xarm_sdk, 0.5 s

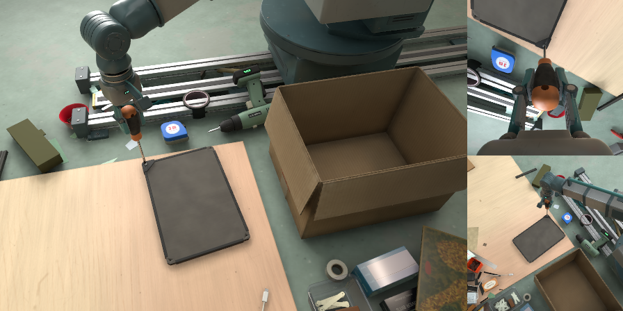R 614 288 186, 0 1 -100, 85 53 0, 31. Base. Camera 513 907 785, -14 -61 -78, -98 22 1
arm.set_servo_cartesian([613.9, 287.6, 186.1, 179.7, -0.2, 122.2])
arm.set_gripper_position(270)
base.move(0.0, 0.0, 0.0)

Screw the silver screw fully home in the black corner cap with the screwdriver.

arm.set_servo_cartesian([614.2, 285.7, 180.0, 179.9, -0.4, 81.3])
arm.set_gripper_position(221)
base.move(-0.2, 0.0, 0.0)
